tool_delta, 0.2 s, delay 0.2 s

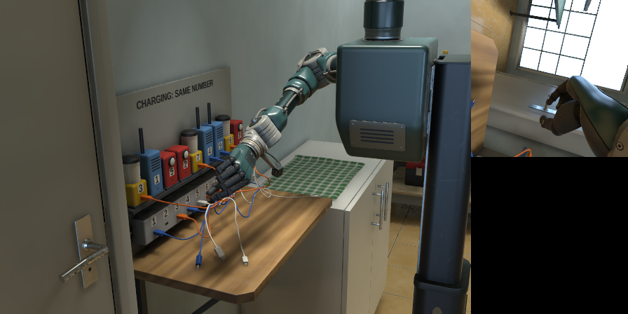R -66 429 1112, -82 51 -24, 25 -5 -97, 13, tips 15 27 124, 15 66 125, 7 43 74, -10 41 66, -21 39 60. Base. Camera 625, -1 29 96, 100 3 0

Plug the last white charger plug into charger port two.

R532504483470498454501t500500500i499500500m500499499r500500499l500500500 B500500500
